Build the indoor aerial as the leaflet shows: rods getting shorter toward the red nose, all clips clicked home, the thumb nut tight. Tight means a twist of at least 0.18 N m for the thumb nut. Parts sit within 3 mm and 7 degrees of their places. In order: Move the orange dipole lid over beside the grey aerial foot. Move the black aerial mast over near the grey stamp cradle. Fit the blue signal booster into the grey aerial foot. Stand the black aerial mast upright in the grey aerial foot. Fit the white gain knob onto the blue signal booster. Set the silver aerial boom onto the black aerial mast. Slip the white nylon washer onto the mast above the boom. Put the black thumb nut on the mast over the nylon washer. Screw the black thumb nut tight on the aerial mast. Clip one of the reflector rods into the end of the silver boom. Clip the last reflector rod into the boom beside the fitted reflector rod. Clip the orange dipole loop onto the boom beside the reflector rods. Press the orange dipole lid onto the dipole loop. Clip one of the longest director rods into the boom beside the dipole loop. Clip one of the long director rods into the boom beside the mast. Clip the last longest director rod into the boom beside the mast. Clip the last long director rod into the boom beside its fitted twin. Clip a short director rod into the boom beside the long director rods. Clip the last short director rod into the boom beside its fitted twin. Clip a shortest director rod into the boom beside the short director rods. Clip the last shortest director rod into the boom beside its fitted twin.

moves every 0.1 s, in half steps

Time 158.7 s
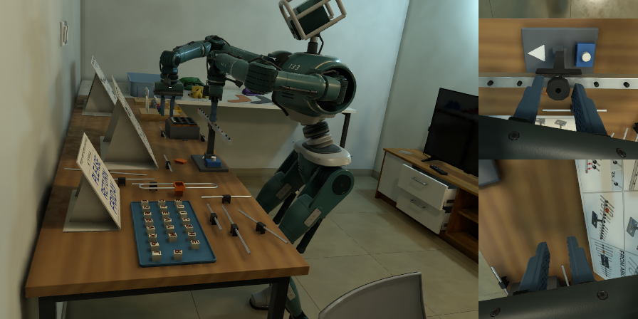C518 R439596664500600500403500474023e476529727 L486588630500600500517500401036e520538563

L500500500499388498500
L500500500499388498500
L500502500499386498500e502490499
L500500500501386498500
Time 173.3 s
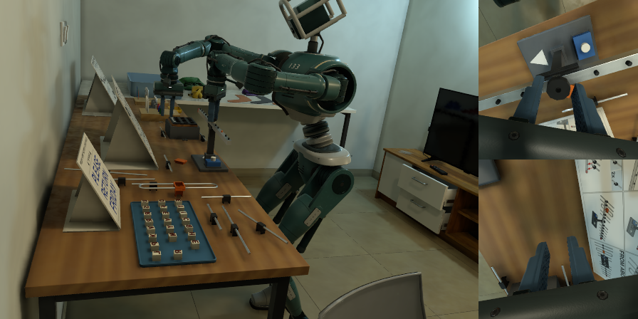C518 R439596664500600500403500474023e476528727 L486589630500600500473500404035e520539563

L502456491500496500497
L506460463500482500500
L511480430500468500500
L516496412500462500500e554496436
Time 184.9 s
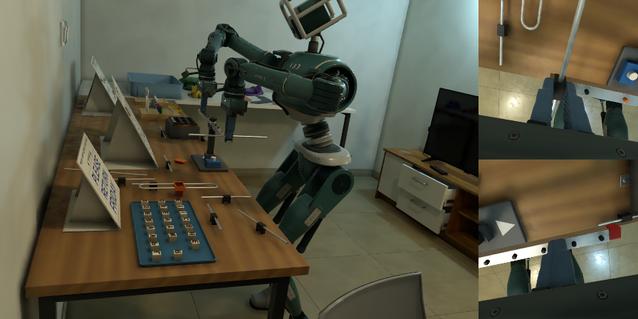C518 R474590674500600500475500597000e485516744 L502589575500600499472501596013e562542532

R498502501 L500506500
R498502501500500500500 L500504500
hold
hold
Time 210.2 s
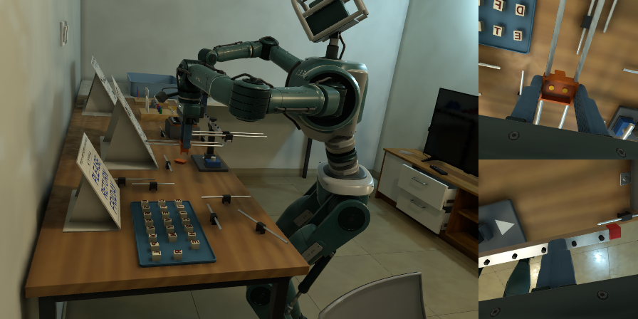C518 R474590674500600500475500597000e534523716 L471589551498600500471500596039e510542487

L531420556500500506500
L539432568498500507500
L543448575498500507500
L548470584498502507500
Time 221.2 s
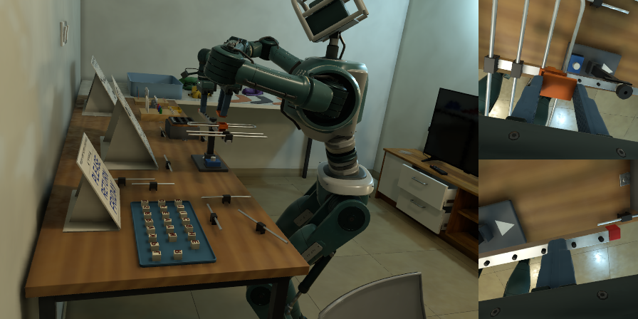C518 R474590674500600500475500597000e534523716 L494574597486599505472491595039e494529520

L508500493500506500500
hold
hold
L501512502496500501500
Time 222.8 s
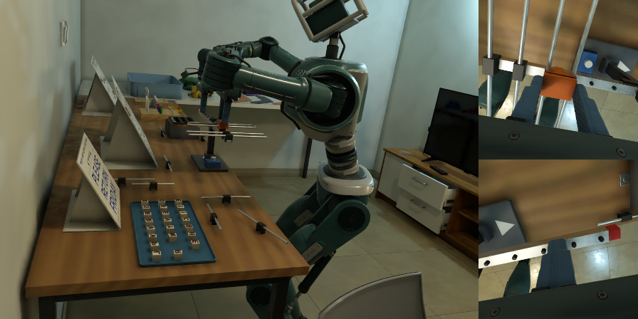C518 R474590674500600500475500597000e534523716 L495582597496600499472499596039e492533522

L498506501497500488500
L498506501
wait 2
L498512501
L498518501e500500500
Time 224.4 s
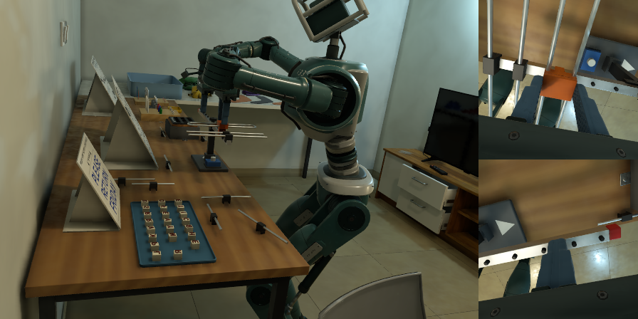C518 R474590674500600500475500597000e534523716 L495582597500600498472501596039e492533523

L498502501
hold
hold
L498502501500500500510
hold
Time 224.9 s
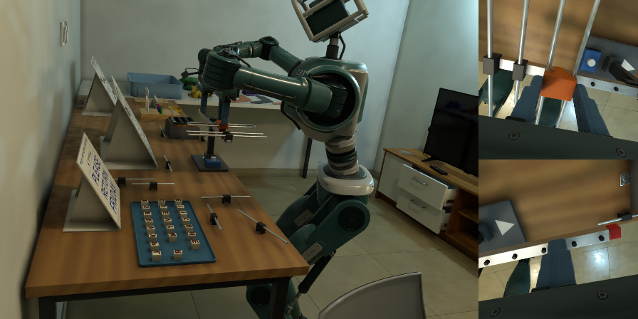C518 R474590674500600500475500597000e534523716 L495582597500600498472502596044e492533523

hold
R500502500 L500502500
hold
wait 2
R500484500 L495480497
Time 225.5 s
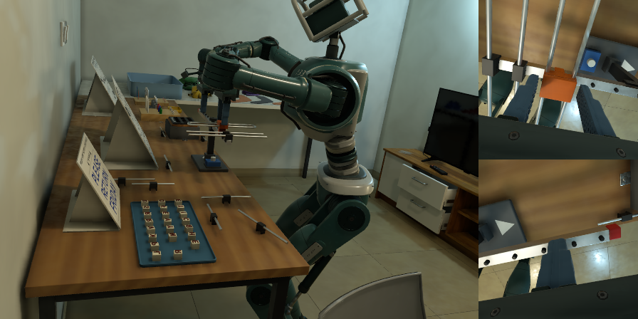C518 R474590674500600500475500597000e534523716 L495582597500600498472502596049e492533523

R500468500 L483464492500500500483
R498458501 L452472479
R498462501 L423492464500498500500
R498476501 L406506457
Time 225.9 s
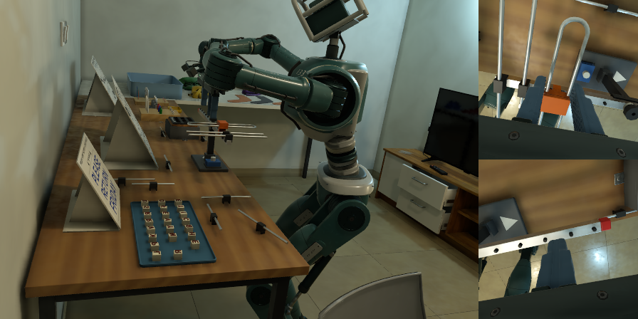C518 R474583674500600500475500597000e535521716 L483577592500600499472501596032e493532519

L402512456
L404516455
L404520455e503508489
L406528457
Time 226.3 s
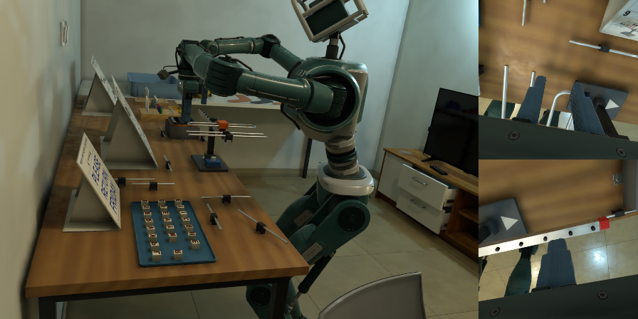C518 R474582674500600500475500597000e536521715 L463581582501600499472501596032e494535516

L410534456499498502500
L414542456
L416548456501498502500
L418552455
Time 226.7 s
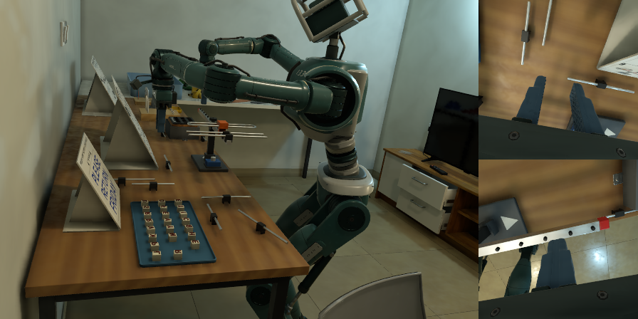C518 R474582674500600500475500597000e536521715 L445590573501600499470501596032e493540516

L420554455
L424558455
L428564454501498502500
L438570453
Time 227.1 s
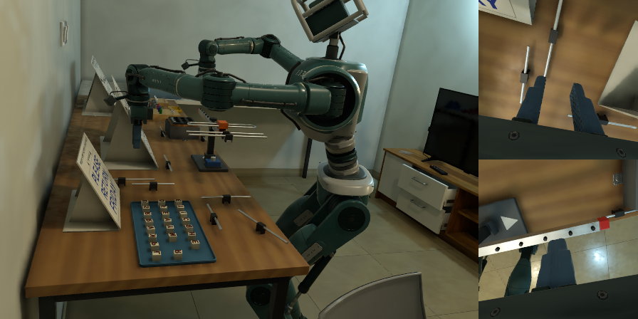C518 R474582674500600500475500597000e536521715 L429602563500600500470500595032e492546521

L450574456e493530527
L465564466500498500500
L479546477
L490526488
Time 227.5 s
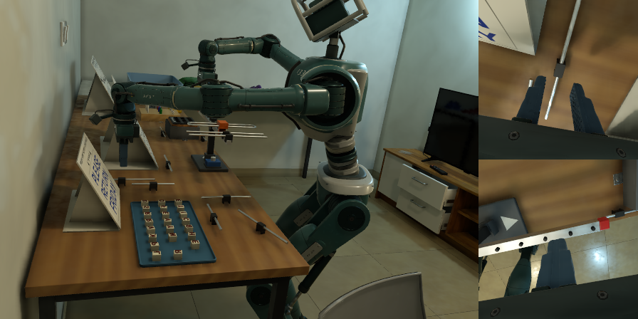C518 R474582674500600500475500597000e535521715 L423614556501600500469500595032e491552526

hold
hold
hold
L499522502500502500500
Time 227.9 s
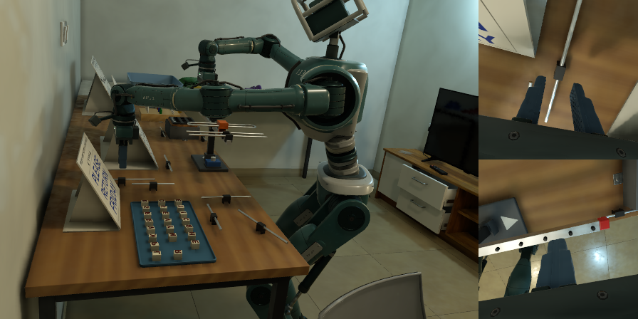C518 R474582674500600500475500597000e535521715 L423614556500600500469500595032e491552526

L499546502
L501558504500502500500
L501550502
L501536502
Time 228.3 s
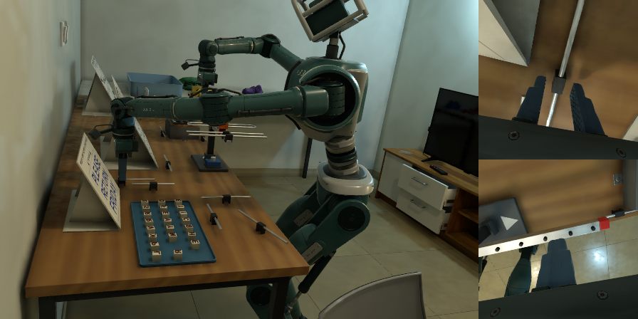C518 R474582674500600500475500597000e535521715 L423625557500600500470500595032e491558529

L500520500
L500510500
hold
L500502500
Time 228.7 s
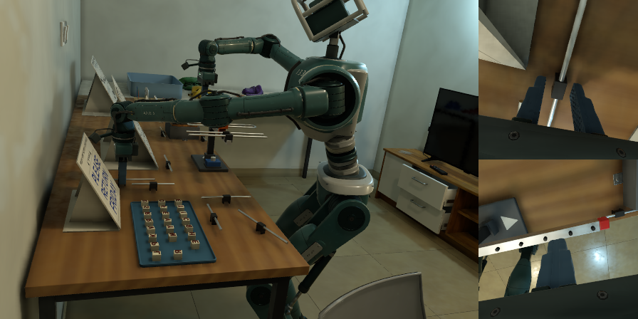C518 R474582674500600500475500597000e535521715 L423627557500600500470500595032e491559530

L500500500500500500468
hold
hold
hold
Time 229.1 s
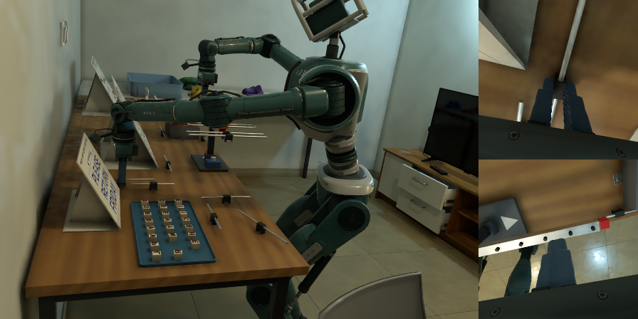C518 R474582674500600500475500597000e535521715 L423627557500600500470500595014e491559530

hold
hold
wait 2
L501476502
L504448505
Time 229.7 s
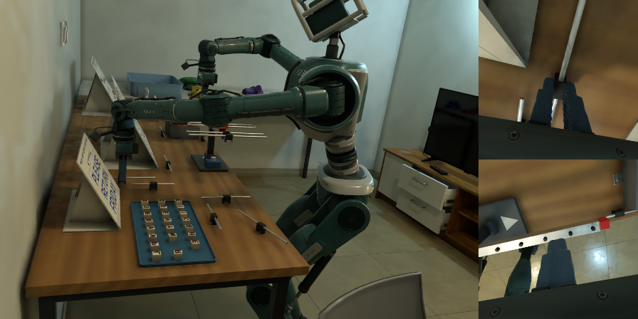C518 R474582674500600500475500597000e535521715 L423624557500600500470500595013e491559529

L517420514501502502500e501454460
L532408524499502504500
L543400531
L546400535501500502500
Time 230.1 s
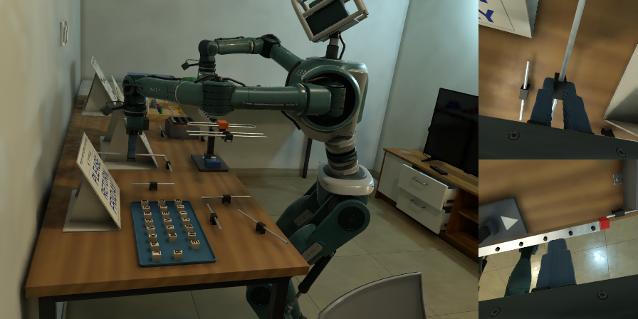C518 R474582674500600500475500597000e535521715 L428607561498600499471500596013e492549520

L546400537501500502500
L546402537499500502500e506448486
L551406539499500502500
L557414544499500502500
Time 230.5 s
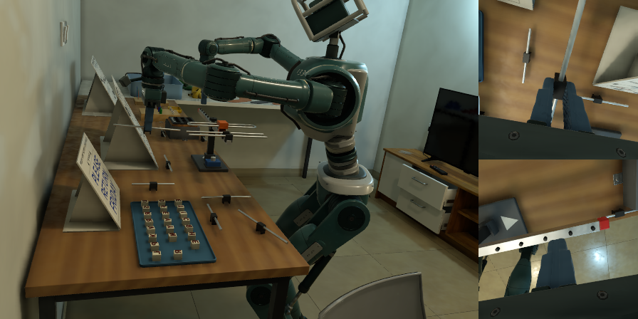C518 R474582674500600500475500597000e535521715 L440585570495600499471500596013e493539516

L570436553499500504500
L581456562499502504500
L586472566497502505500e501476510
L587478568500500506500e499476517
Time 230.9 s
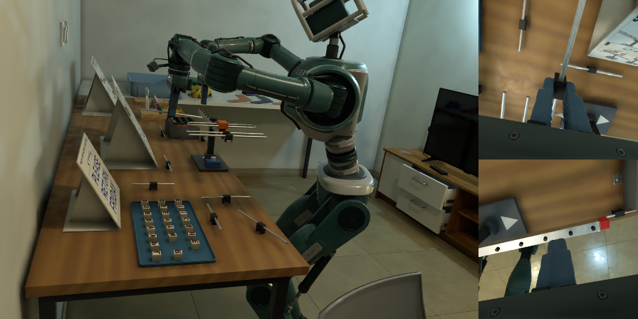C518 R474582674500600500475500597000e535521715 L454577581491600497472500596013e494533517

L589482568500500506500e497480524
L591484567499500504500e494482535
L591494567497502505500e492484544
L589506568497502505500e492486550
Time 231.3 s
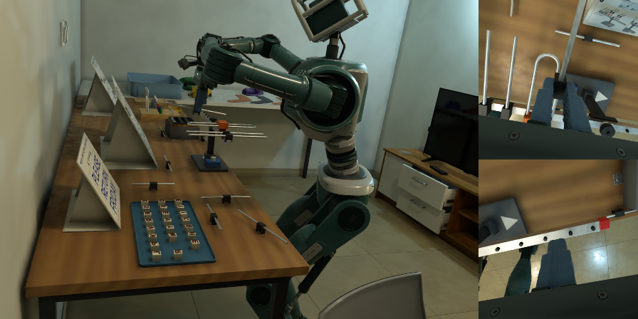C518 R474582674500600500475500597000e535521715 L473574595486599496472500596013e493529524

L589518568499500504500
L583524563499500504500
L567526551499500504500
L548524536
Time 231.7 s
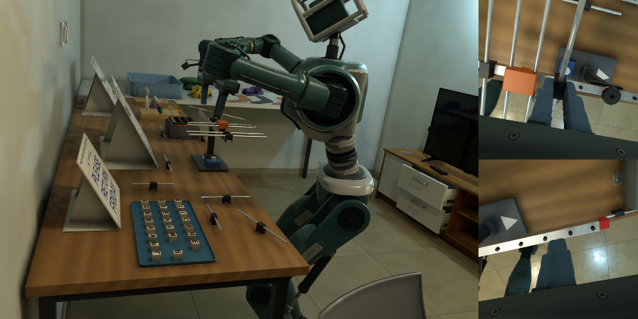C518 R474582674500600500475500597000e535521715 L491579609481598494472500596013e491528536

L524514518
L508506506500502500500
hold
hold
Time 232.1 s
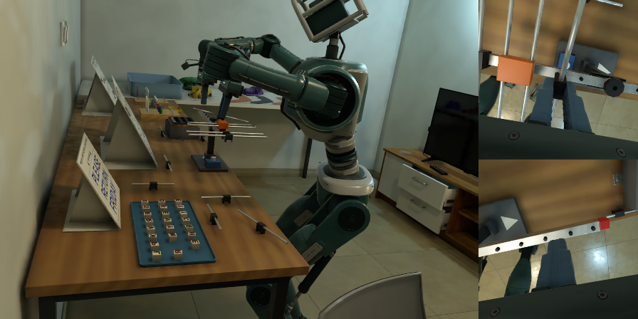C518 R474582674500600500475500597000e535521715 L493580610481598494473500596013e491528539

L499512498498500501500
L499524498496498501500
L500530500
L500524500499500502500
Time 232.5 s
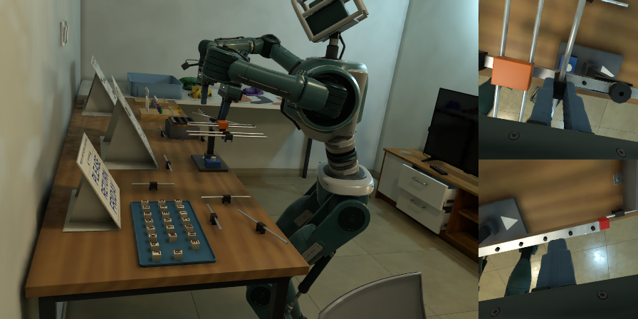C518 R474582674500600500475500597000e535521715 L493585610481598492472502596013e491530540

L500518500
L500514500
L496508499
L493502498499500498500
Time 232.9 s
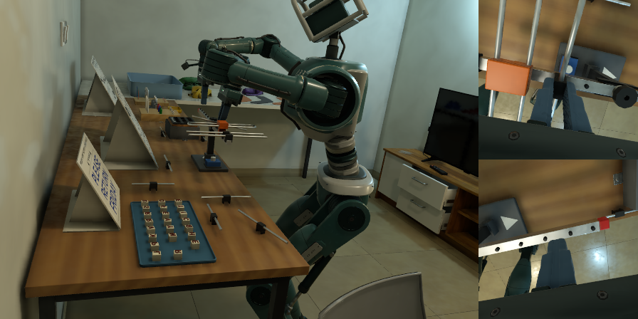C518 R474582674500600500475500597000e535521715 L492587610480598492472502596013e490532540

L493500498502500493500
L496502499503500489500
L496504499504500484500
L498506499505500482500
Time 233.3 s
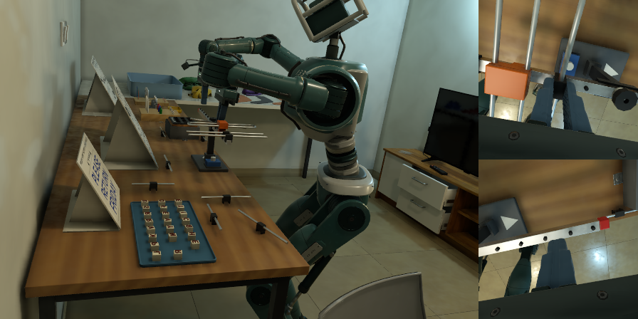C518 R474582674500600500475500597000e535521715 L492588610488599494472502596013e490534538

L498508499507498481500
L498508499505498482500
L500506500503500489500
hold
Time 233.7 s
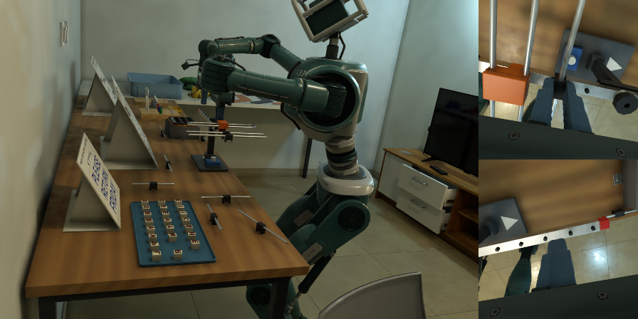C518 R474582674500600500475500597000e535521715 L491589609500600498472502596013e490537536

hold
L500510500
L500516500
L500522500
L500528500
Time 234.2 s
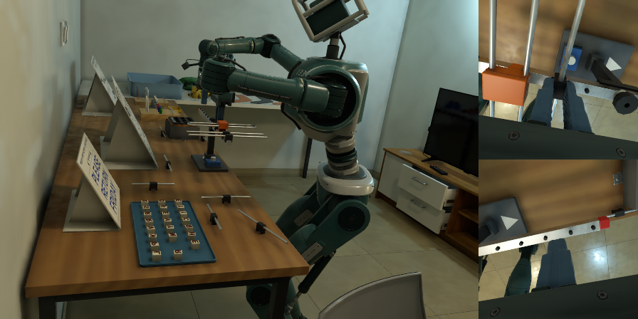C518 R474582674500600500475500597000e535521715 L492589609500600498472501596013e490538536

L500530500
L500532500
R498502501
hold
L500524500
L500514500
L500508500e500498500
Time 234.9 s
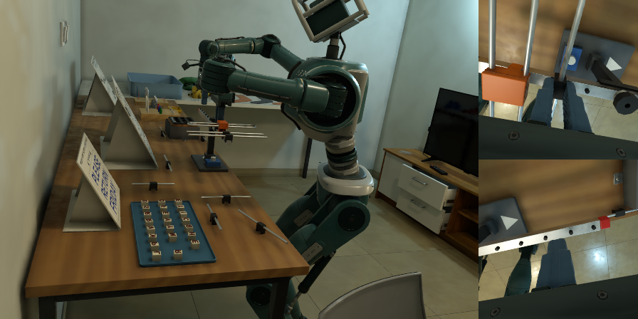C518 R474582674500600500475500597000e536521716 L492589609500600498472502596013e490538536

L500502500e501492502
hold
hold
L500502500500500500510
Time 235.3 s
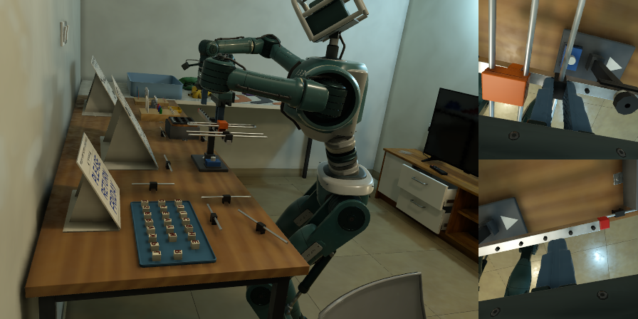C518 R474582674500600500475500597000e536521716 L492589609500600498472502596013e490537536

L500502500500500500509
hold
L500500500
hold
hold
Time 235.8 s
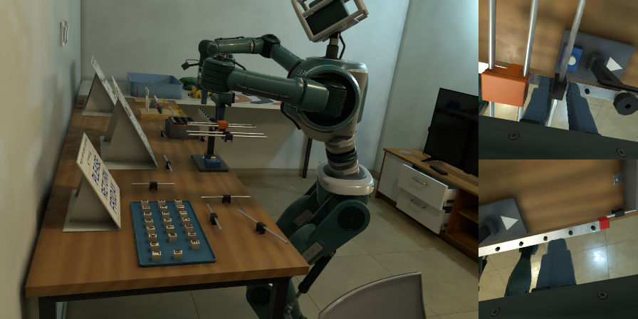C518 R474582674500600500475500597000e536521716 L491589609500600498472502596022e490537536

R492506479500514500525 L500478500
R486510458500526500500 L501454496
R482514445500534500500e463486465 L500438477
R481516441501538502500 L501440452
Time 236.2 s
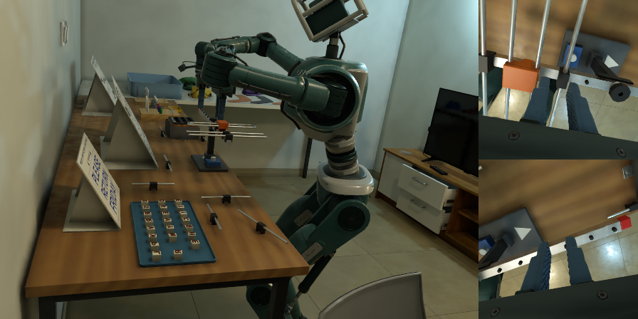C518 R471584666500600500494500600024e530519711 L492580606500600498472502596022e490533534

R478520440501540502500 L502460422
R478524438500540500500 L504486401
R478528438500540500500 L504502393502500499500
R480532437501540502500e461500453 L506508394
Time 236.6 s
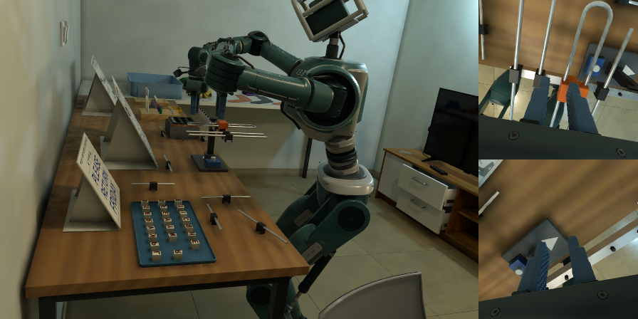C518 R466589653501600501523499597025e521519702 L493577586500600500472500596022e495533515

R480532439499540502500e463500451 L505514396500500500500
R481532441498538501500 L504516401
R478532440498538501500 L504514420500500500500
R478532438501540502500 L504510443e537504449
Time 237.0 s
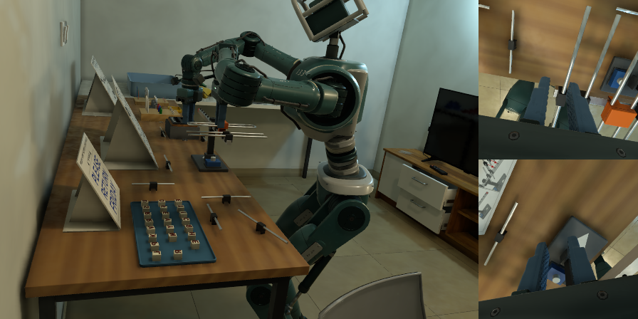C518 R462596640500600500549500587025e513520691 L494579568500600500472500596022e504537496

R478532440501540502500 L502506470
R478532440501540502500
R478532440499540502500e472512439
R480534439498540501500
